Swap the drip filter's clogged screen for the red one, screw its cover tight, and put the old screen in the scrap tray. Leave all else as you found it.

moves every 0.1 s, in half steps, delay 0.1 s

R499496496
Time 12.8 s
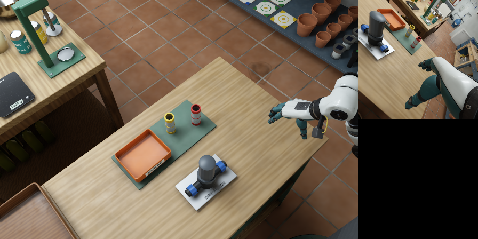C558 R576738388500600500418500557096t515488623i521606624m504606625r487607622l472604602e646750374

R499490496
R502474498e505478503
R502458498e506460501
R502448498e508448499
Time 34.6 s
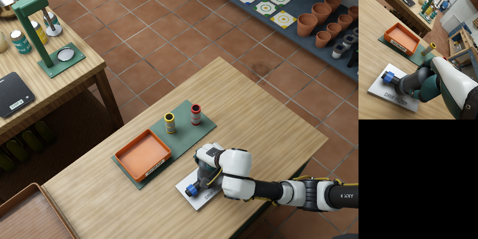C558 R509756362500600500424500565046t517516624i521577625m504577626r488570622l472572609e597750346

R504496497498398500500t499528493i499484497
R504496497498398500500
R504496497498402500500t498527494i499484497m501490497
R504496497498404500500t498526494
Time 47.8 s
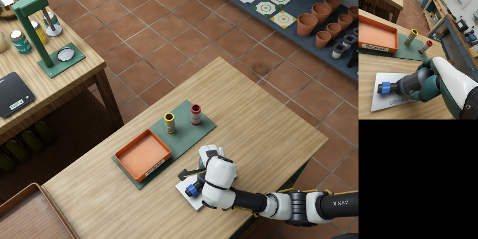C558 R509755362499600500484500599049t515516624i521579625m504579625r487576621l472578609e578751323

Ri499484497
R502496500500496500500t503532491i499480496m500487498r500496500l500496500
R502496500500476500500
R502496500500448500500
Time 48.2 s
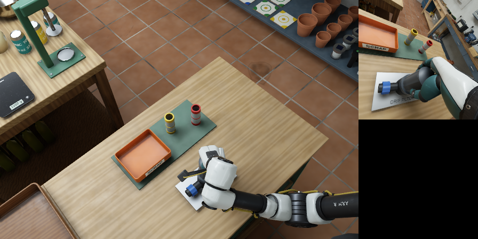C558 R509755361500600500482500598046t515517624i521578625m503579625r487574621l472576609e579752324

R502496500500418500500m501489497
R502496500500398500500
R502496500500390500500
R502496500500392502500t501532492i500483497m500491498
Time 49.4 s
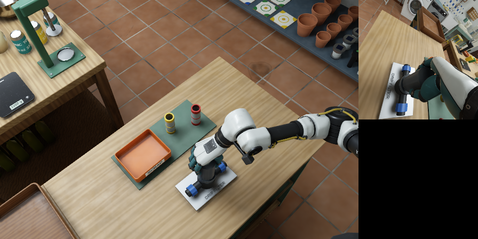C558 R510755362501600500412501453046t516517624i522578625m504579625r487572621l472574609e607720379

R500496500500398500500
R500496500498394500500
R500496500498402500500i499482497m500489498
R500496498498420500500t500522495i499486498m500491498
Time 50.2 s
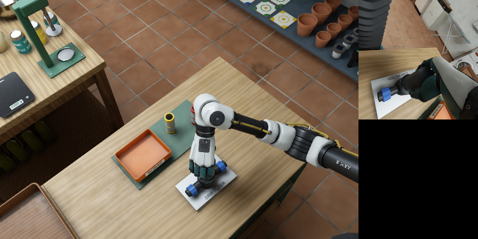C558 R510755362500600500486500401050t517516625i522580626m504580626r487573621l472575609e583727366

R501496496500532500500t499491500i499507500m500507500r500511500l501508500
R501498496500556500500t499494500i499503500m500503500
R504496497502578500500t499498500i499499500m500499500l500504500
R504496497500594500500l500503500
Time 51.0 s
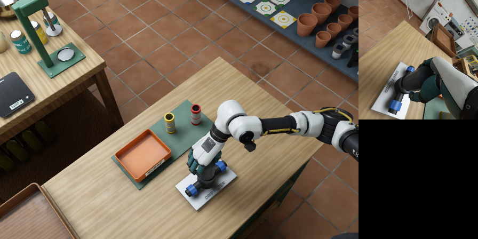C558 R510755362501600500413501451060t515509625i521584626m504584626r487584621l473586609e609720379

R497498494498594502500
R497498496500596502500
R498498498500598500500
R496498499500602500500
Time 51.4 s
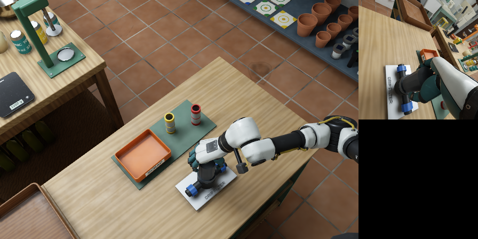C558 R510755362500600499401500512060t515509625i521584626m504584626r487584621l473586609e608737366

R498498498502602498500
R499500496502606498500
R499500494501608496500
R499500494499604496500
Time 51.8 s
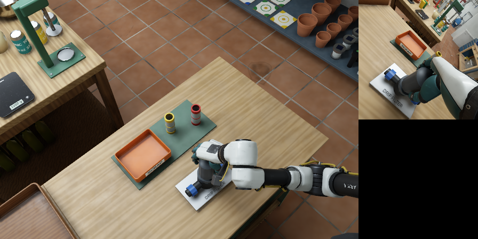C558 R509755362498600499433500574060t515509625i521584626m504584626r487584621l473586609e590753335

R499498496501590496500
R501498496502566498500t500510500i500491500m500489500r500489500l500490500
R501498496502536498500t500511500i500489500m500488500r500488500l500489500
R502498498500514498500t500511500i500488500m500488500r500488500l500490500
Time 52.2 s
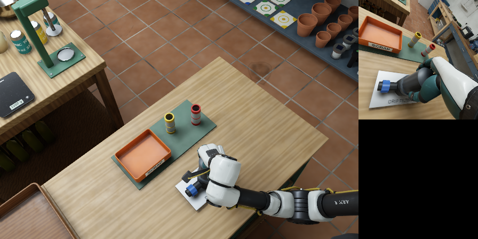C558 R509755362499600500481500598050t515514625i521579626m504579626r487578622l473580610e579751324

Rt501504499i500498499m500498498r500497500l500498500
R503498495t502518497i500493498m500496498
R503498495500500500500t503531493i500487497m501493497
Rt503533492i499484497m501490498
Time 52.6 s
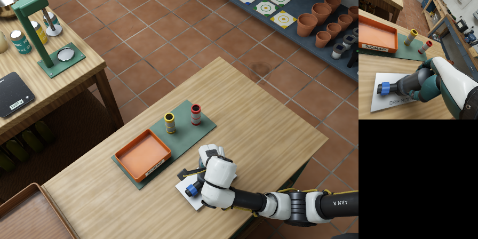C558 R509755362500600500484500599048t515515624i521578625m504578626r487572622l473575610e578751324

R502496498500498500500t503533491i499481496m500487497r500498500l500497500
R502496498500476500500m500486497
R502494498500448500500r500498500
R504494497500418500500
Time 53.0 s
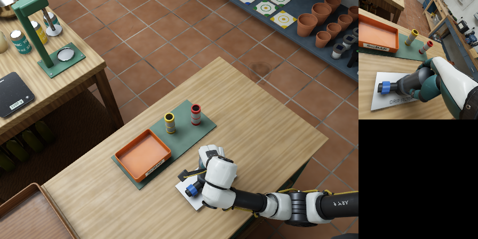C558 R509755362500600500474500597046t516517624i521578625m503578626r487571622l473573610e581752326

R502494500500398502500
R502494500500392502500
R502494500500394502500t500533491
R502494498500398500500
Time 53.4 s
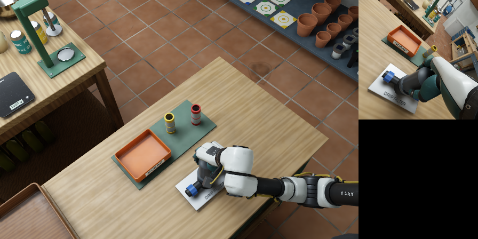C558 R509755362500600500420500560046t518516625i521577625m503577626r487570622l473572610e598749349

R504492497500400500500t498534490m501488497
R504492497498402500500
R504492497498406500500
R502492498498406500500t497532491i499480496
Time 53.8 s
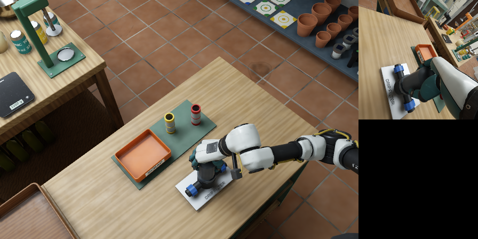C558 R510755362501600500400501497046t517517624i521578625m504578626r487570622l473572610e611726376

R502492500498408500500
R500492502498410500500
R501492504498408500500
R500492502500402500500
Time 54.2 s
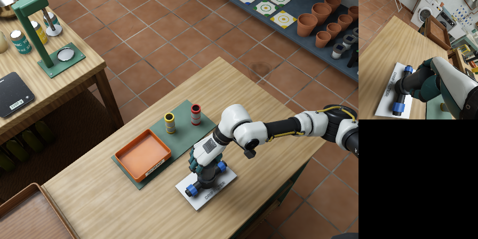C558 R510755362501600500421501439046t515517624i521578625m504579626r487571622l473572610e604721378

R500490502500396500500
R500492500500404500500m501485496r501495499
R500494498500420500500
R501494496500452500500
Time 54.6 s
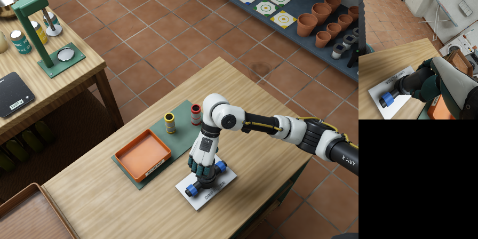C558 R510754362500600500474500403046t514517624i521578625m504579626r487570622l473572610e586727368

R501494496500480498500
hold
Rt502533491i499481496r500497499
hold
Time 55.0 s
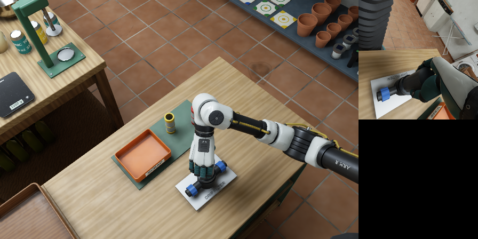C558 R510754362500600500488500401046t514517624i521577625m504578626r488570622l473572610e582727366

hold
R502470498500506500500
R504440497500512500500
R504410499500522502500
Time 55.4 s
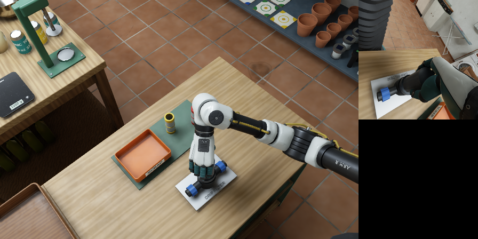C558 R510751362501600500486500401046t514517624i521577625m504578626r487570621l473572610e582725368

R504398497500530500500
R503404495500530500500
R499420492500526500500
R485444486500524500500t503533491
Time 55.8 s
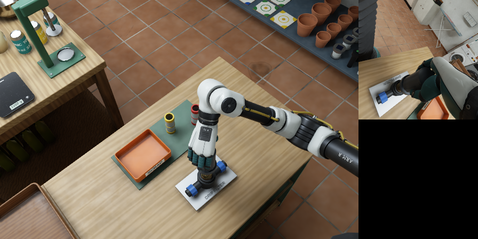C558 R510733362500600500468500405046t514517624i521577625m504578626r487570621l473572610e585718374

R466460478500526500500
R443476464500530500500
R427486454500536500500
R420494451500540500500
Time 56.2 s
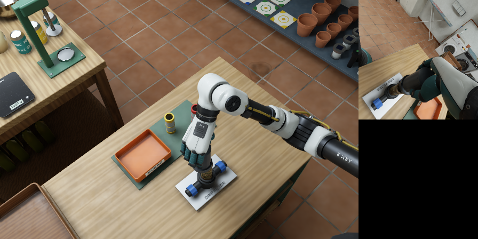C558 R502727357500600500451500413046t515517624i521577625m504578626r487569621l473572610e575721366

R418498452500542502500
R420506451502542502500
R424518453502542502500
R436540459502542500500
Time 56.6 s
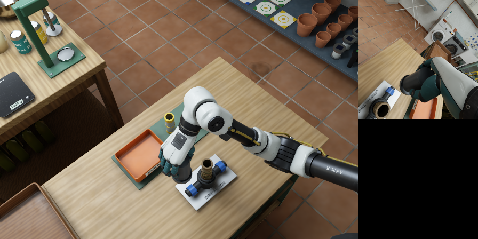C558 R486728348501600499428500430046t515517624i521577625m504578626r487569621l473572610e562726349

R447560467502542502500
R464578478502542502500
R479586485502542502500
R490592492500542500500
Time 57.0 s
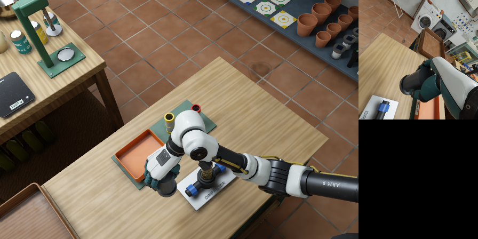C558 R476740342500600500412500453046t515517624i521577625m504578626r487569621l473572610e562734337

R499594494500542500500
R502594498502542500500
R502590498502540502500
R502578498502534502500
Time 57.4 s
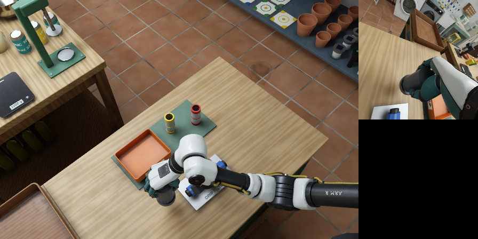C558 R475759342501600499402500480046t515517624i521577625m504578626r487569621l473572610e569744330

R504564497502526502500
R504546499502516500500
R502532500
R502516500
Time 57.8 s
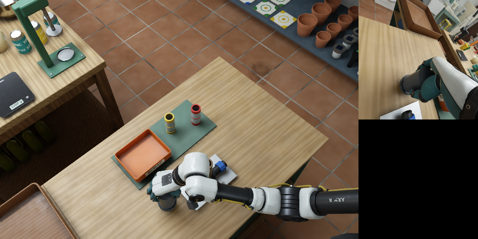C558 R475771342500600500400500496046t515517624i521577625m504578626r487569621l473572610e572747326

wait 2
Rt501525494i499485497m500489497
Rt500509499i500495499m500496499r500499500
Rt500499500i500501500m500501500r500501500l500501500
Rt500497500i500503500m500503500r500504500l500504500
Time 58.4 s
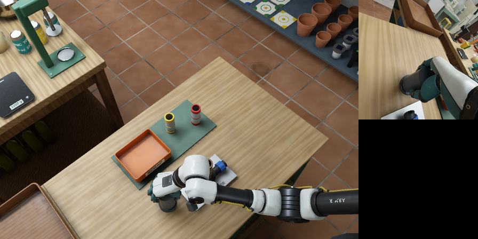C558 R475773342500600500400500496049t515515625i521578625m504579626r487569621l473572610e572747326

Rt500496500i500505500m500505500r500506500l500506500
Rt500494500i500506500m500506500r500511500l500508500
Rt500497500i500503500m500501500r500509500l500507500
Rt499500500i500499500l500506500
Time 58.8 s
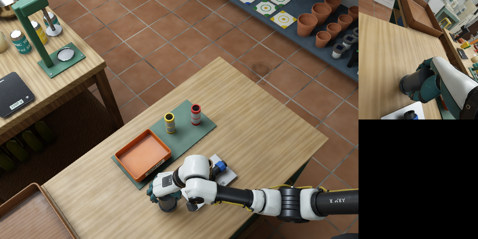C558 R475773342500600500400500496060t515510625i521584625m504584626r487580621l473581610e572747326

R502492498t500499500i499500500m500500499r500505500l500505500
R502472498500504500500t500499500i500501500
R502446498500508500500t500499500
R502420498500514500500m500501500
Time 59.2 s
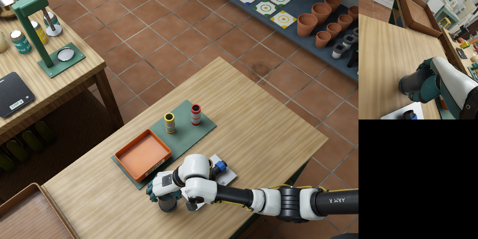C558 R475768342500600500400500499060t515509625i521584625m504584625r487585621l472586610e571747326

R502404498500518500500
R506396499500520500500
R513398504500520500500
R526414512500520500500
